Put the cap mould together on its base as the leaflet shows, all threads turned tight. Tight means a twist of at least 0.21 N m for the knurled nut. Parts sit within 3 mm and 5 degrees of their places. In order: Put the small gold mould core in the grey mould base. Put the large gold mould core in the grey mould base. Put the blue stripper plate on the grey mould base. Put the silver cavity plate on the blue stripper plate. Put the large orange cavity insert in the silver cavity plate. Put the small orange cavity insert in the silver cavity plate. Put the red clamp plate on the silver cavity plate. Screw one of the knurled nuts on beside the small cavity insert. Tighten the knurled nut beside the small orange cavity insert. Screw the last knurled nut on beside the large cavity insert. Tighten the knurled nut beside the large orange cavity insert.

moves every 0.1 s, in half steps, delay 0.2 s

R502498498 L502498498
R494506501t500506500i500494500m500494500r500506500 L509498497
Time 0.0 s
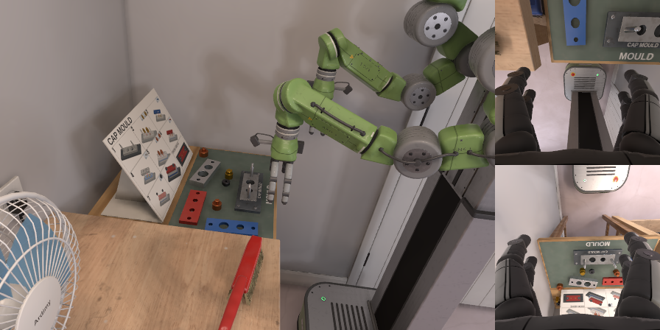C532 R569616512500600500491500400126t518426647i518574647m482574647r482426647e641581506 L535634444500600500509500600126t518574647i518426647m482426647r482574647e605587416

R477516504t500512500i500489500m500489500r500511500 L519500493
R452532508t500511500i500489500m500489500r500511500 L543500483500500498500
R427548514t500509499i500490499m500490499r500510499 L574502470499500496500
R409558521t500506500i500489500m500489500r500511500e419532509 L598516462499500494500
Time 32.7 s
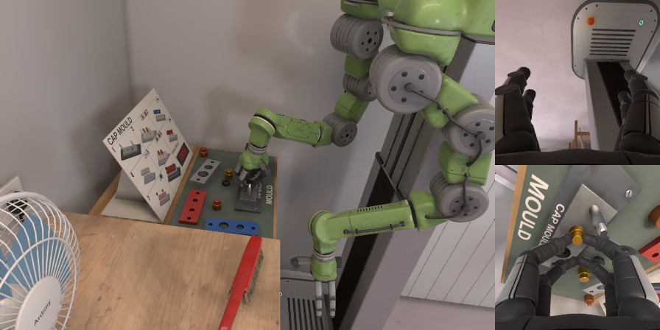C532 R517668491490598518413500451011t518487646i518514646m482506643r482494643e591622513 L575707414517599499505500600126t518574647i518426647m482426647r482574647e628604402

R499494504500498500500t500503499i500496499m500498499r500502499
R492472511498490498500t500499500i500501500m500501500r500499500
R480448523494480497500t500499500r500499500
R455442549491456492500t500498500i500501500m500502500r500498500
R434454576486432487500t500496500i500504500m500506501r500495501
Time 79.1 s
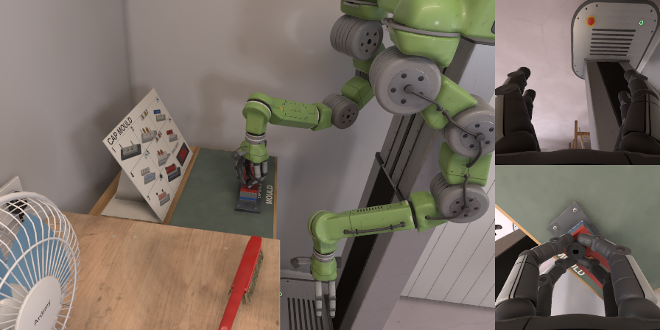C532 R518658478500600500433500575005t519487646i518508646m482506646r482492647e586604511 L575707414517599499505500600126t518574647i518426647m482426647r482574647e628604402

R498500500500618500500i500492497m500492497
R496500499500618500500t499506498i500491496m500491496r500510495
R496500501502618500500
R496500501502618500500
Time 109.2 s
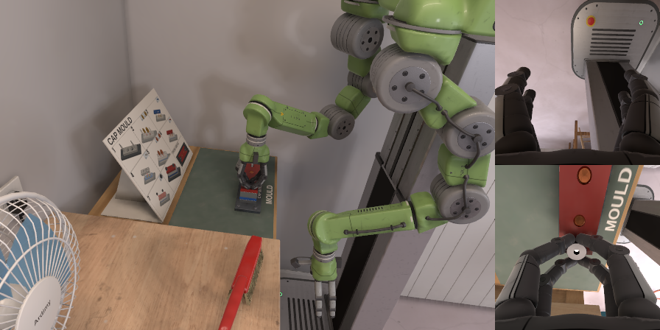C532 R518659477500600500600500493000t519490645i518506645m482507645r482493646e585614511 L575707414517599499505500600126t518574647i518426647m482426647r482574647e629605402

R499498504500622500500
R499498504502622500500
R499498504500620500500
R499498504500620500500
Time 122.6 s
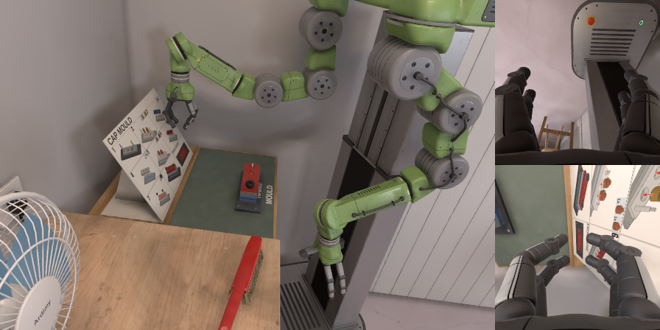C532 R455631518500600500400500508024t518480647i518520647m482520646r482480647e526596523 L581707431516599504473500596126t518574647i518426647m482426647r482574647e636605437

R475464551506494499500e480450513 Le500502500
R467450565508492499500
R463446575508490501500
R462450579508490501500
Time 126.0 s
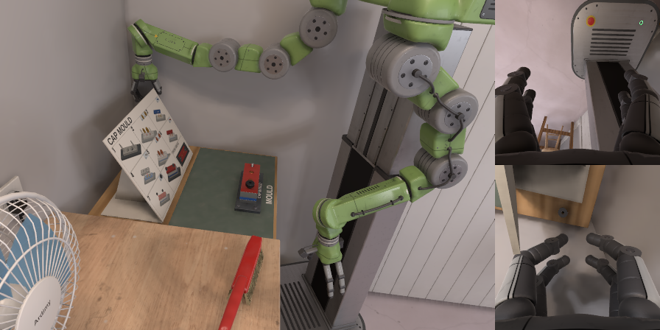C532 R415632564501600507401502486024t518480647i518520647m482520646r482480647e490575542 L581707431517599504473500596126t518574647i518426647m482426647r482574647e636606437

R494546497495508505500
R499550496495508505500
R505554495495510507500
R513556494495510507500
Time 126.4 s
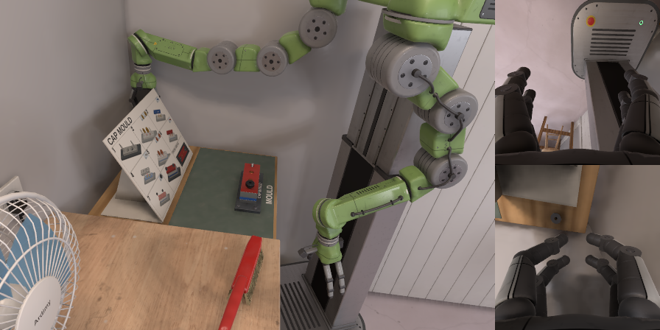C532 R413642564499600503400499492024t518480647i518520647m482520646r482480647e489578543 L581707431517599504473500596126t518574647i518426647m482426647r482574647e636606437

R521558493495510507500
R529560495495510507500
R537560496497510508500
R541556499499510508500
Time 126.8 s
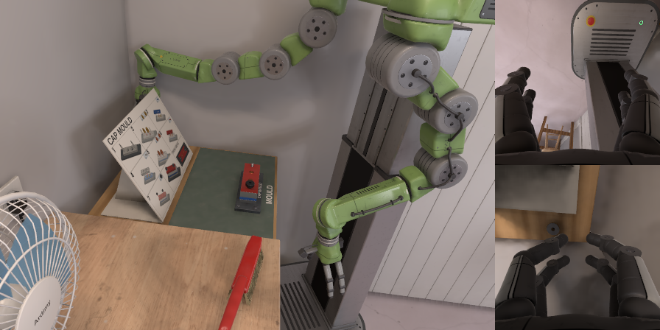C532 R415654563494600500400494499024t518480647i518520647m482520646r482480647e493586543 L581707431517599504473500596126t518574647i518426647m482426647r482574647e636605437

R543552497499510508500
R541548497499508508500
R535540498499506506500
R520522499
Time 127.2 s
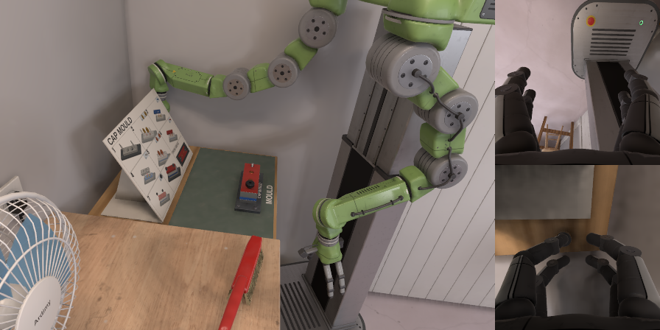C532 R424667562489599499401489506024t518480647i518520647m482520646r482480647e503599542 L581707431517599504473500596126t518574647i518426647m482426647r482574647e636605437

hold
hold
hold
R505510497t500505500i500495500m500496500r500505500
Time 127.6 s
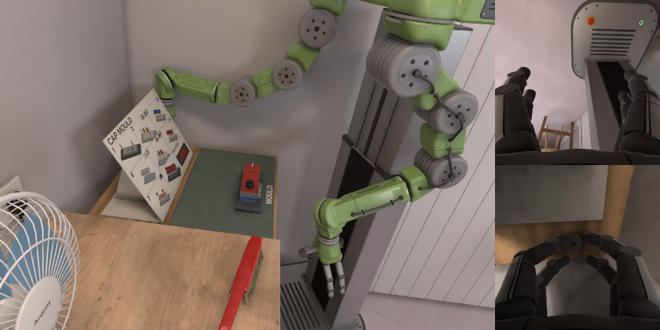C532 R427671562487599499401487508024t518480647i518520647m482520646r482480647e509604541 L581707431517599504473500596126t518574647i518426647m482426647r482574647e636606437

R509522497502500500500
R509524497t500505500i500495500m500496500r500505500
R504518499t500505500i500495500m500496500r500505500
R502510498t500505500i500495500m500496500r500505500
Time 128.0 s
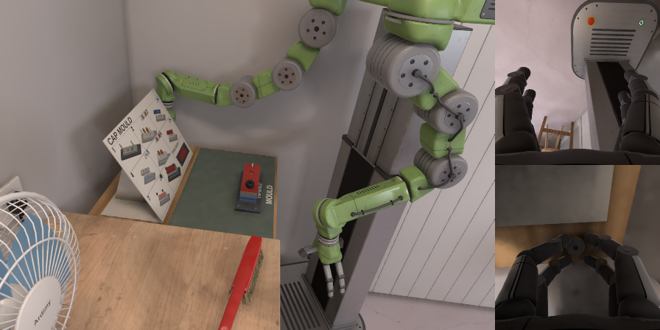C532 R428674562487599499401487508016t518484647i518516647m482517646r482484647e509605540 L581707431517599504473500596126t518574647i518426647m482426647r482574647e636606437

R502502500500500500500t500505500i500495500m500496500r500505500
Rt500501500i500495500m500496500r500505500
Rt500499500i500500499m500495501r500500499
Rt500504499i500495498m500496499r500505498
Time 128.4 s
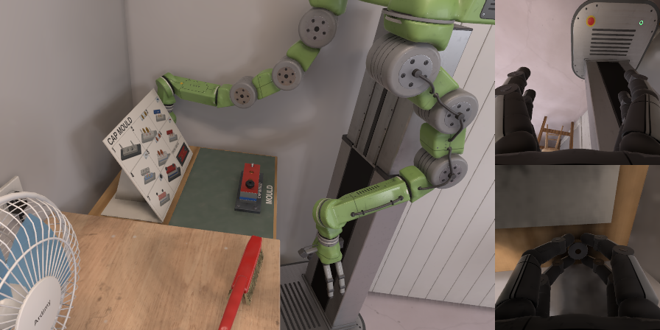C532 R428676562487599499401487508007t518489647i518512647m482513647r482488647e509606540 L581707431517599504473500596126t518574647i518426647m482426647r482574647e636606437

Rt500507497i500492496m500493496r500508496
Ri500493497m500496497r500507497
R500498498t500505498i500494498m500496498r500506498
hold
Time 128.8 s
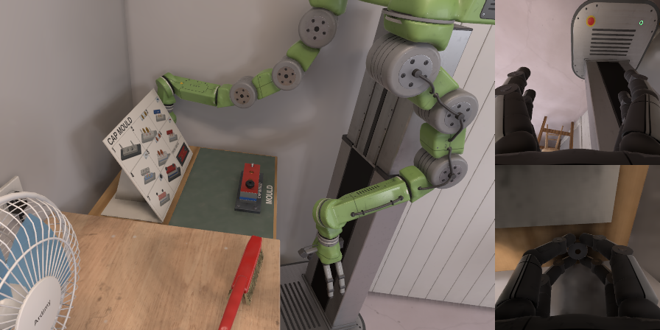C532 R428676562487599499401487508003t519491646i518510646m482510646r482491646e509606540 L581707431517599504473500596126t518574647i518426647m482426647r482574647e636606437

Ri500494498m500495498
hold
Ri500493498
R502496500
R500490500t500505498m500494498
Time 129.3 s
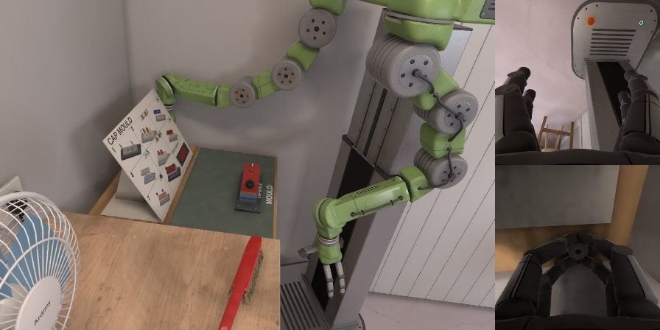C532 R428676562487599499401487508003t519491646i518510646m482510646r482491646e509605540 L581707431517599504473500596126t518574647i518426647m482426647r482574647e636606437

R498480500r500506498
R494468499
R488458500500498498500
R478452500501496496500
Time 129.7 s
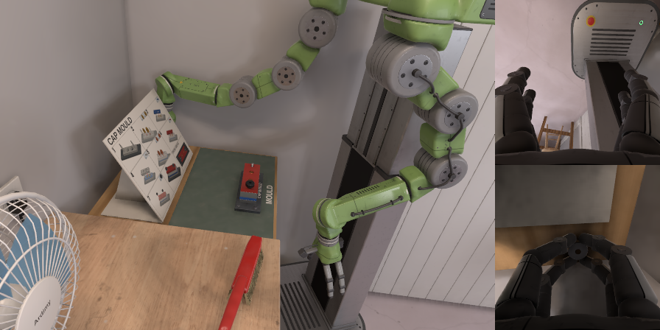C532 R427675562487599499401487508002t519491646i518510646m482510646r482491646e509605540 L581707431517599504473500596126t518574647i518426647m482426647r482574647e636606437

R467446501499494496500
R461442502501492494500
R459436503503490492500
R463430502504488490500
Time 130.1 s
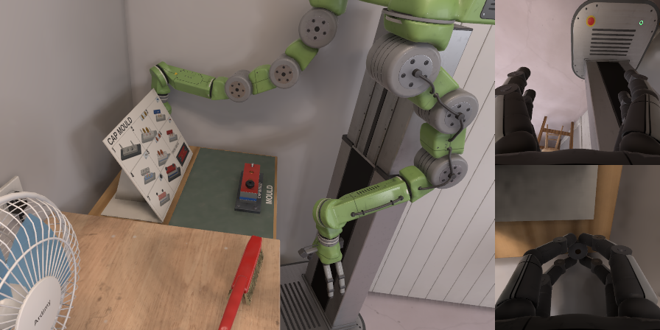C532 R423665562489599499401489506002t519491646i518510646m482510646r482491646e504599541 L581707431517599504473500596126t518574647i518426647m482426647r482574647e636606437

R469424501506486491500
R479422503505486493500
R489422506507488493500
R501418506509492493500
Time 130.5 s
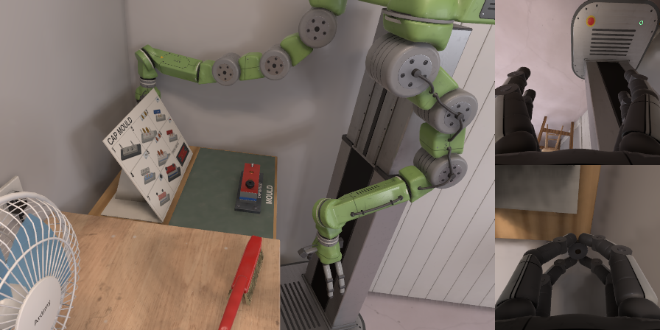C532 R414651563496600501400496497002t519492646i518510646m482510646r482491646e492586543 L581707431517599504473500596126t518574647i518426647m482426647r482574647e636606437

R512416504511494496500
R526416500512500498500
R539414498512506498500
R553418497511512498500
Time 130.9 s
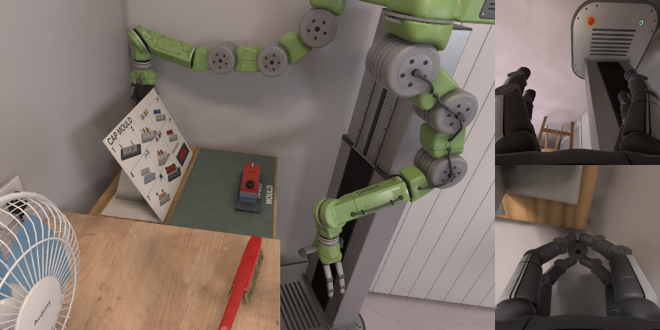C532 R414635565499600507401500490002t519492646i518510646m482510646r482491646e489577542 L581707431517599504473500596126t518574647i518426647m482426647r482574647e636605437

R563426498511514498500
R574442496506510499500
R583458492
R588480480499492496500
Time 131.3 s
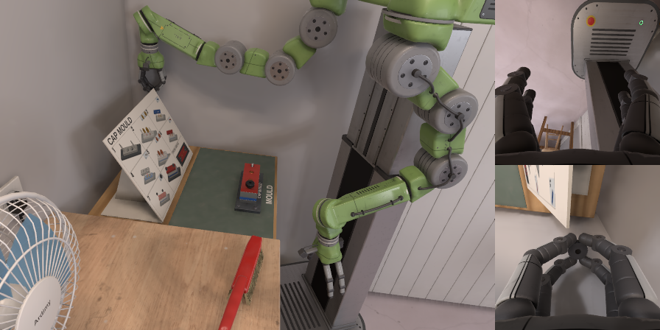C532 R424618565500599515400501496002t519492646i518510646m482510646r482491646e496576539 L581707431517599504473500596126t518574647i518426647m482426647r482574647e636605437

R591502465497478493500
R587524442493458491500
R582538423489438490500t499505498i501493497m501494497r501505498
R575550405490418488500e583536465
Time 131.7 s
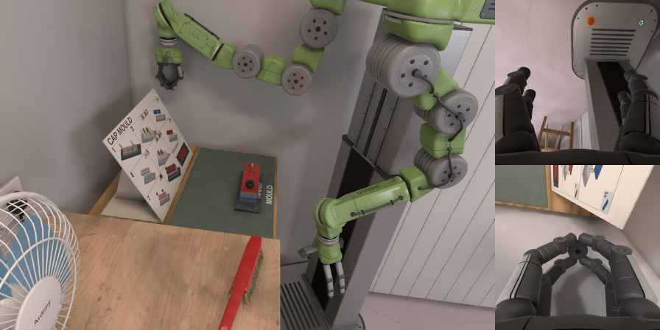C532 R441613561500599515400502490002t519492646i518510646m482510646r482491646e511578536 L581707431517599504473500596126t518574647i518426647m482426647r482574647e636606437

R569556394492406488500e573550466 Le500498500
R564560387492398488500i501493497m501495498r501505498e568548467
R560560382489392490500e563546472 Le500498500
R558560382491390492500
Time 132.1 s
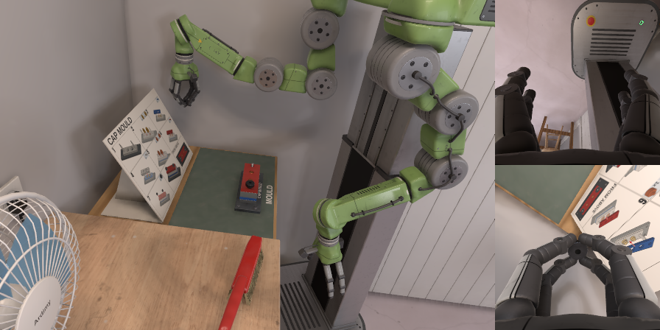C532 R456622542500600509421505439002t519492646i518509646m482510645r482491646e528586528 L581707431517599504473500596126t518574647i518426647m482426647r482574647e636606437

R558558382493390495500i501494498m501495498r501505498
R558556386493390495500
R557554392495390495500i501494498m501495498r501505498
R550546407494392497500i501493497m501495498r501505498
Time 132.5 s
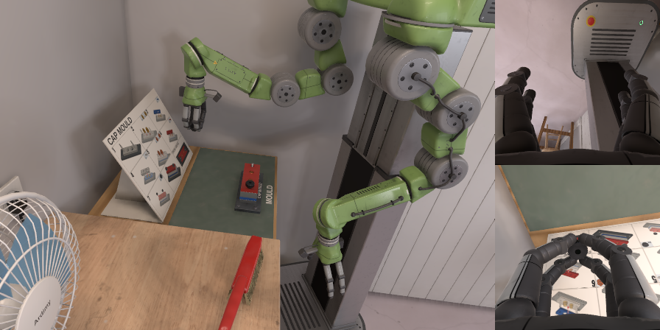C532 R468634517499600504488504401002t519492646i518509646m482510646r482491646e541595523 L581707431517599504473500596126t518574647i518426647m482426647r482574647e636606437

R544538422494396497500
R534528445496410499500i501493497m501495498r501505498
R522518465498430500500i501493497m501495498r501505498
R511508482498460500500i501494497m501495498r501505498e504508499 Le500498500
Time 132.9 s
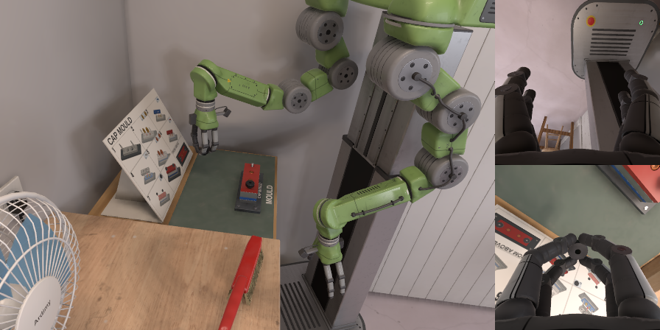C532 R479644497500600501562501422002t519492646i518509646m482510646r482491646e549598521 L581707431517599504473500596126t518574647i518426647m482426647r482574647e636606437

Ri501494497m501495498r501505498
Ri501494498m501495498r501505498
Ri501494498m501495498r501505498
Ri501493498m501495498r501505498
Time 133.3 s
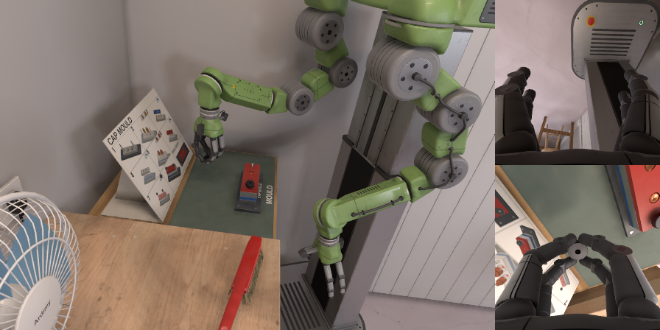C532 R482647491500600500585500447002t519492646i518509646m482510646r482491646e551600521 L581707431517599504473500596126t518574647i518426647m482426647r482574647e636605437

Ri501493497m501495498r501505498
R500500502i501493497m501495498r501505498
Ri501493497m501495498r501505498
R500500502i501494498m501495498r501505498
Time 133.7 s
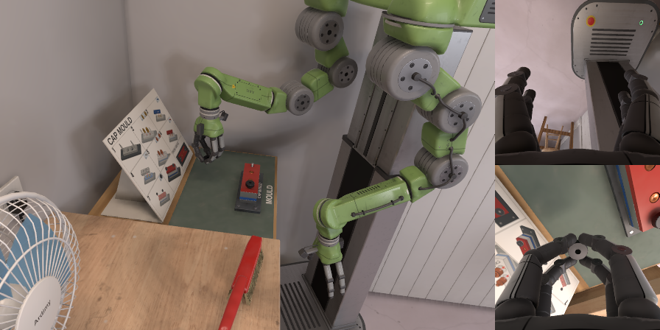C532 R482647492500600500584500446002t519492646i518509646m482510646r482491646e551600521 L581707431517599504473500596126t518574647i518426647m482426647r482574647e636605437

Ri501494498m501495498r501505498
Ri501494498m501495498r501505498
Ri501493497m501495498r501505498
Ri501493497m501495498r502505498 B498501495
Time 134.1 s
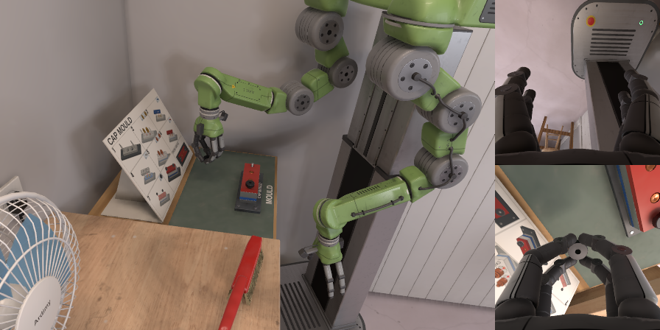C532 R481647492500600500584500446002t519492646i518509646m482510646r482491646e551600521 L581707431517599504473500596126t518574647i518426647m482426647r482574647e636605437

Ri502493497m502495498r502505498 B492504482
Ri502494497m502495498r502505498 B485508464
Ri502494498m502495498r502505498 B478512449
Ri502494498m502495498r502505498 B474514440
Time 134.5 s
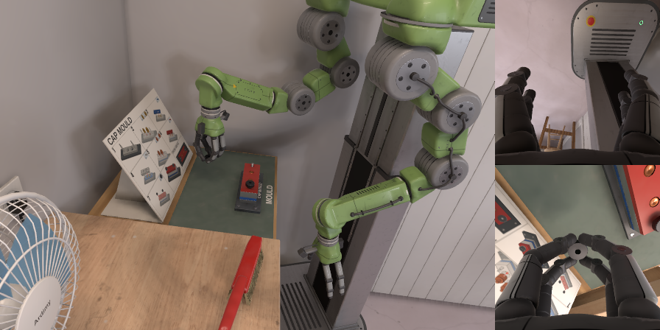C532 R483648495501600500582499443002t519492646i518509646m482510646r482491646e553600522 L581707431517598504477500597126t518574647i518426647m482426647r482574647e637605436

Ri502494498m502495498r502505498 B473515438
Ri502493497m502495498r502505498 B476514443
Ri502493497m502495498r502505498 B482511455
Ri502493497m502495498r502505498 B489506472
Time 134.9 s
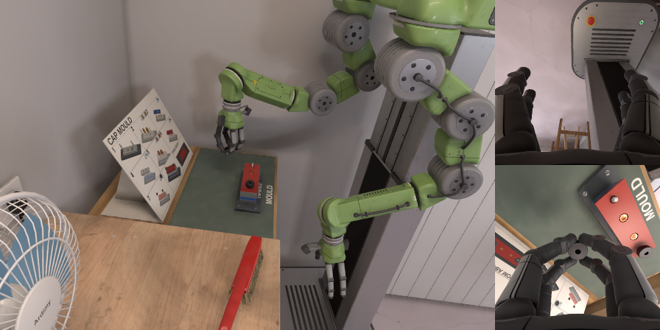C532 R500647511500600500571500430002t519492646i518510646m482510646r482491646e571600525 L585707430517599501494500600126t518574647i518426647m482426647r482574647e639605426

Ri502494498m502495498r502505498
Ri502494498m502495498r502505498
Ri502494498m502495498r502505498
Ri502493497m502495498r502505498
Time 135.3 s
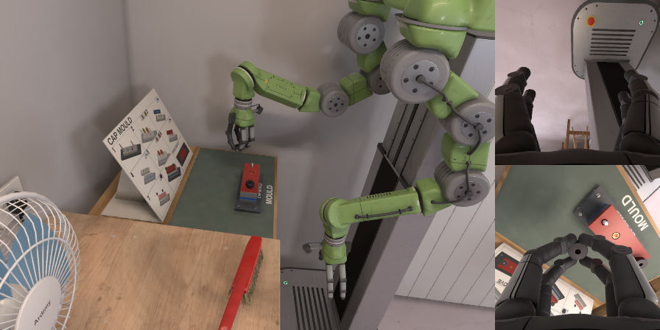C532 R507647515500600500566500425002t519492646i518510646m482510646r482491646e581600525 L586707429517599500501500600126t518574647i518426647m482426647r482574647e640606420

Ri502493497m502495498r502505498
Ri502493497m502495498r502505498
Ri502494498m502495498r502505498
Ri502494498m502495498r502505498
